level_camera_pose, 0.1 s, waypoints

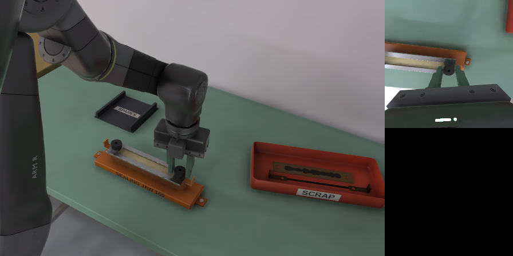R 7 585 551, 0 100 0, 96 0 -28, 31. Camera 666, 4 64 77, 100 -6 0
R502646388500600500596500472031

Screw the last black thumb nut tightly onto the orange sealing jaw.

R502646388500600500596500472035
